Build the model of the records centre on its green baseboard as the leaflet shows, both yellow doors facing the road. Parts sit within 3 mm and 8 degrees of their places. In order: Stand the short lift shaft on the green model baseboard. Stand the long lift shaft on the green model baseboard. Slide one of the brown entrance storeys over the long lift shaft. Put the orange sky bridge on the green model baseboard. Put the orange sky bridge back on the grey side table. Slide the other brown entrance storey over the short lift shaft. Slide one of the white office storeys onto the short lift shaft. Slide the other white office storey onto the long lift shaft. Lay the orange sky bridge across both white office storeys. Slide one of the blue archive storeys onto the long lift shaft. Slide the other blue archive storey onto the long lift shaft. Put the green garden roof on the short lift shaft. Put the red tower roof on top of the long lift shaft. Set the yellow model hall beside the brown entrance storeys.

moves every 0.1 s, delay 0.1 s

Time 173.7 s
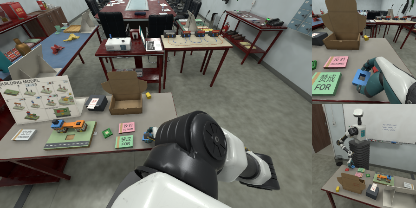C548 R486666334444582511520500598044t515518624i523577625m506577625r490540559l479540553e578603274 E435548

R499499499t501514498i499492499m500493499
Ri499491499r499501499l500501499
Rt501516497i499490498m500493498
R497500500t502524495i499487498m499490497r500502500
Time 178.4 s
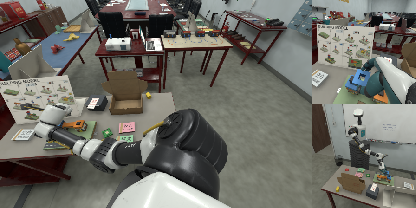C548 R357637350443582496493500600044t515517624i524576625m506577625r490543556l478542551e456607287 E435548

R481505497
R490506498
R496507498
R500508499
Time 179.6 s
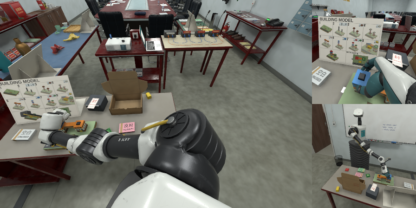C548 R348648349443582496492500600044t515517624i524576625m506577625r490543556l478542551e449598291 E435548

hold
R501500499
hold
hold
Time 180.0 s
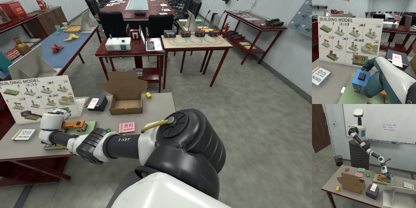C548 R349648349443582496492500600044t515517624i524576625m506577625r490543556l478542551e449598291 E435548

R499500499
Rt502519496i499489498m500492498
R499500500t501507500i500496500m500497500
R500500500500500501500t500499500i500501500m500501500
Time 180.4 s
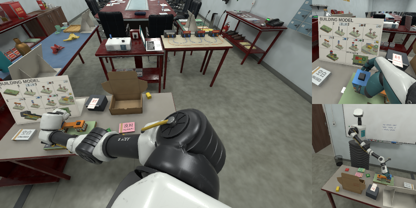C548 R348648349443582496492500600045t515517624i524576625m507577625r490543556l478542551e449597291 E435548

Rt500497500i500503500m500503500
Rt500496500i500505500m500505500
Rt500492500i500508500m500508500r500498504l500498504
Rt500494500i500505500m500505500r500499504l500499503
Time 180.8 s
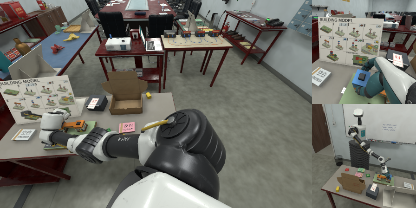C548 R348648349442581496492500600051t515514625i524580625m507580625r490543556l478542551e449597291 E435548

Rt500497500m500502500r500498507l501498505
R501499499t500501500r500499504l500500503
R503493499t500501500r500500503l500500503
R504487499r500500502l500500502
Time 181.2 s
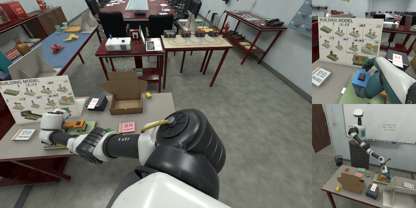C548 R348648349442582496492500600061t515509625i524585625m507585625r490541563l478540556e449598291 E435548

R504481499r500500502
R504478499r500500502l501500501
R503482499r500500502l501500501
R502489498
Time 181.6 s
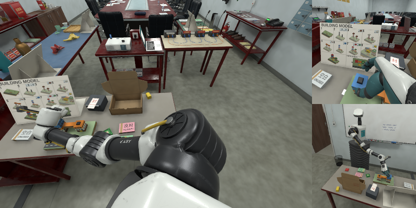C548 R350641349442581496492500600060t515509625i524585625m507585625r490541565l478540558e451601289 E435548

Rl500499501
hold
R500500499
hold
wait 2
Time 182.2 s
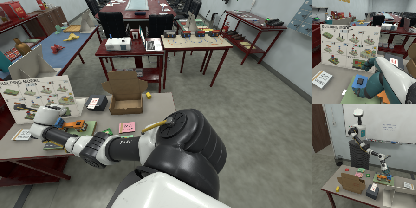C548 R350638349442581496492500600060t515509625i524585625m507585625r490541566l479539559e451601289 E435548

Ri499501500m500499500
Rt500495501i498506501m499489498
Rt500488500i495514500m498468479
Rt500482499i494517499m499463461
Rt500484498i494513498m501475457
Ri496507498m501491472
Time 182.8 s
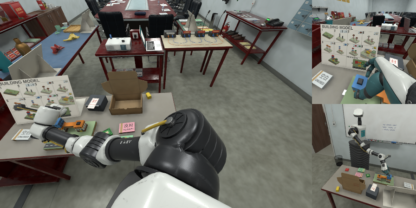C548 R350638349442581496492500600063t515497625i519599626m505552603r490541566l479539559e451601289 E435548

hold
Rm500500496
hold
R504501499t500516502i500489502
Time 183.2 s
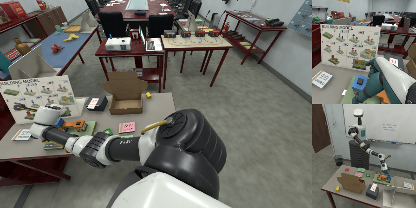C548 R350638349442581496492500600072t515488623i515606624m506544575r490541566l479539559e451601289 E435548

R511503500500500501500
R522507501499499502500t500514501i500487501
R534510501498498503500t500501500i500496500
R543512501498496504500t500514500i500483500m500500497r500500498l500500498
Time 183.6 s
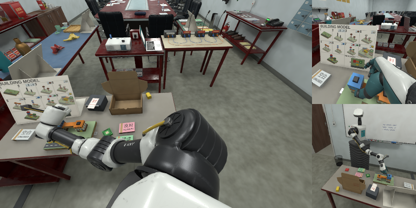C548 R356640350441580494492501600048t515504625i515592626m506544575r490541566l479539559e455606288 E435548

R549513501498494504500t500500499i500499500m500499500r500499500l501500500
R550513500499492504500t501514499i501487500m500499499r500500499l500500499
R551514500500491503500t500495499i500505499m500500501r500500501l500500501
R549513500501490502500
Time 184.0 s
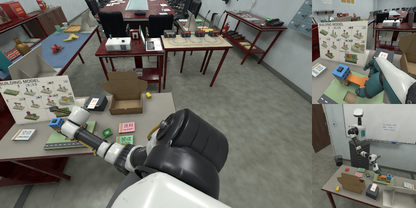C548 R377645350437576487482502598034t516513625i516581626m506543573r490540565l479539559e474621286 E435548

R549513500502489501500
R550514500503487500500
R549515500503486499500
R547517499503486498500
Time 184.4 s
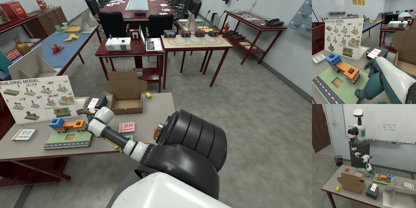C548 R398650350439577479465498594045t515506624i515588625m506544574r490540566l478539559e497629290 E435548

R545520498503485497500
R539524497502486497500
R531529496500488497500
R520529496499492498500
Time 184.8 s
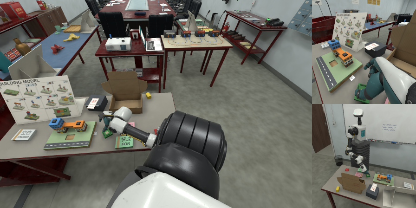C548 R416660349448580470447497585045t515506624i515588625m506544574r490540566l478539559e521629298 E435548

R510525496498496499500
R503517497499498499500
R500510498
R499504499
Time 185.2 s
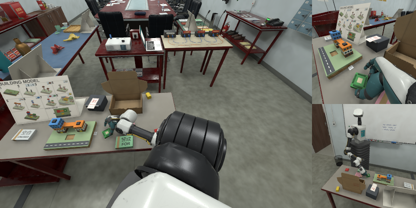C548 R421669348451580465442499581045t515506624i515588625m506544574r490540566l478539559e526627299 E435548

R500502499500500500500
hold
hold
R499501499
hold
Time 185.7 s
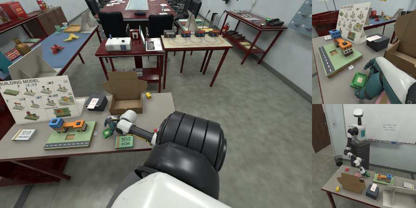C548 R421669348451580465442499581045t515506624i515588625m506544574r490540566l478539559e526628299 E435548

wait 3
R499501500
hold
hold
R499500499
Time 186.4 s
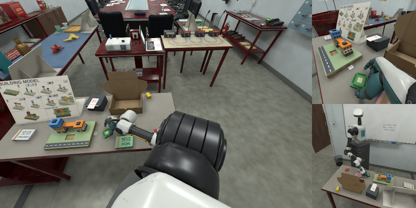C548 R420670348451580465442499581045t515506624i515588625m506544574r490540566l478539559e525628299 E435548

hold
R499501499
R497508497499500500500
R495515495499499500500
R495516495
R497513497
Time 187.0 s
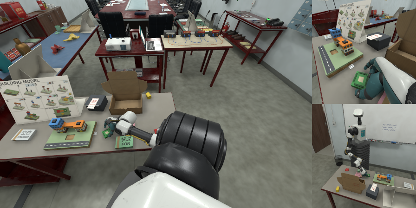C548 R419672347451580464441500581045t515506624i515588625m506544574r490540566l478539559e523628298 E435548

R500508499
R500503499
hold
Rt500508500i500493500
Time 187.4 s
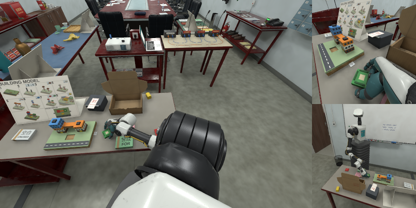C548 R419676346451580464441500581045t515506624i515588625m506544574r490540566l478539559e522629297 E435548

Rt500503500i500497500
Rt500512500i500488500m500500499r500500499l501500499
Rt500504500i500495500m501500500r499500500l501500500
Rt500503500i500495500
